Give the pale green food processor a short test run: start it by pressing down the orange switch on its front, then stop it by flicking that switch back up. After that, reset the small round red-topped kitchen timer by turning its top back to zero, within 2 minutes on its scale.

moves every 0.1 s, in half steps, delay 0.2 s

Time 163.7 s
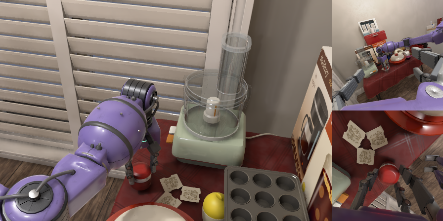C536 R488668408501600500407501462055e452616333 L371594452583507445445509417128e285666476

R498542501501414502500
R498542501501412502500e499506493
R498542501498412501500
R498542501498412501500
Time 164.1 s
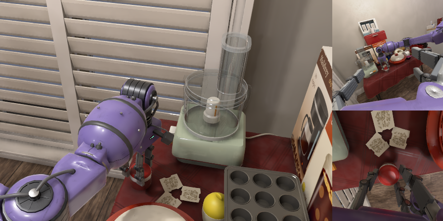C536 R487668409501600500449501414055e452615333 L371594452583507445445509417128e285666477

R498542501498412501500
R500542500498412501500
R500542500498412501500
R500542500498416501500
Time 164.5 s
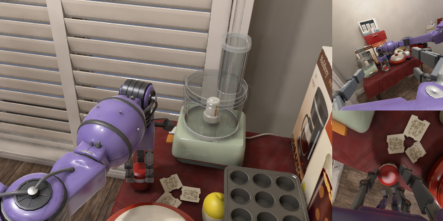C536 R487668409501600501511500401055e452614332 L371594452583507445445509417128e285666476

R500542500497434503500
R500542500497456503500e499504498
R500542500498476504500e499506498
hold
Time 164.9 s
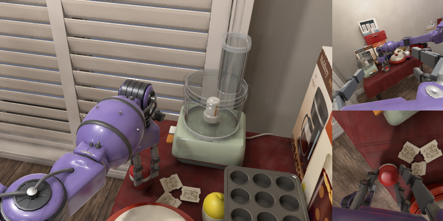C536 R487669408501600501560500420055e452613332 L371594452583507445445509417128e285666476

hold
R500520500
R500504500498498501518
R500500500
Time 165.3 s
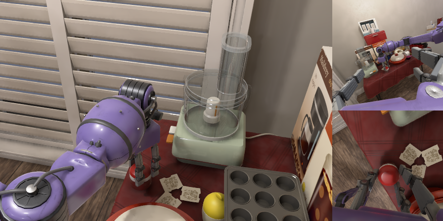C536 R487669408501600501565500424055e452612331 L371594452583507445445509417128e285666476

R500498500
hold
hold
hold
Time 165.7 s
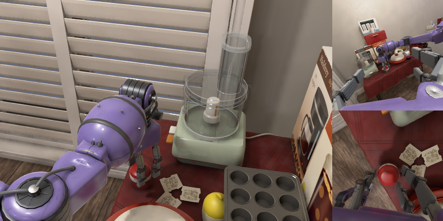C536 R487668408501600500566500425074e452612331 L372594452583507445445509417128e285666477

R500500500
R500492500
R500480500
R500460500
R497444497500500500522
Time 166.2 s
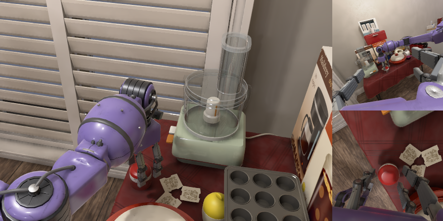C536 R487667409501600500566500425073e452612331 L372594452583507445445509417128e285666477

R491438495505500491500
R484442490512500480500
R477444485517500476500
R473446483517500476500
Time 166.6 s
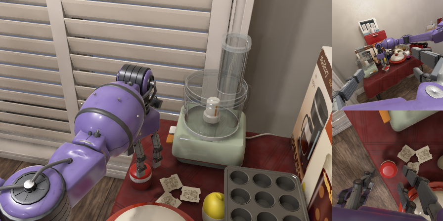C536 R486656408503600502566499425073e453607329 L372594453583507445445509417128e285666476

R477454485515500477500
R481464489512500480500
R488476492507500487500
R493486495505500493500
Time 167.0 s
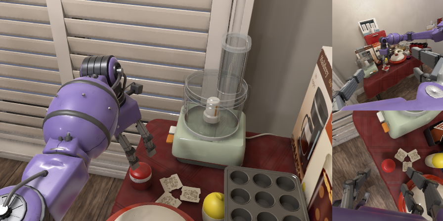C536 R481645405522596514565496424095e451602315 L372594452583507445445509417128e285666476

R499494498
R500498500
hold
hold
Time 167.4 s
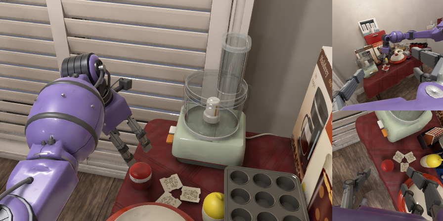C536 R479641403529594518565494424095e450601311 L372594452583507445445509417128e285666476

hold
hold
hold
hold
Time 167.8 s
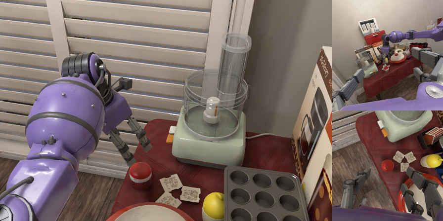C536 R479641404529594518565495424095e450601311 L372594452583507445445509417128e285666476

hold
hold
hold
hold
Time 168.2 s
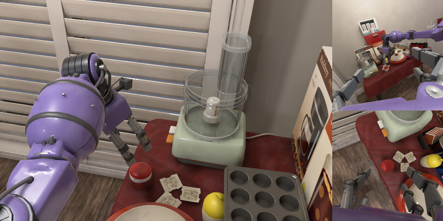C536 R479641404529594518565495424095e450601311 L372594452583507445445509417128e285666476

hold
hold
hold
hold
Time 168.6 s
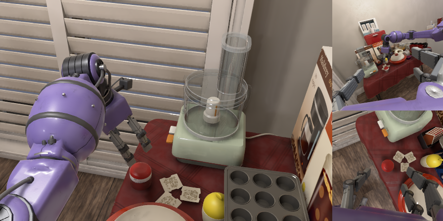C536 R479641404529594518565495424095e450601311 L372594452583507445445509417128e285666476

hold
hold
hold
hold
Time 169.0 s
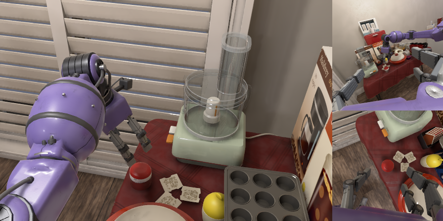C536 R479641404529594518565495424095e450601311 L372594452583507445445509417128e285666476

done
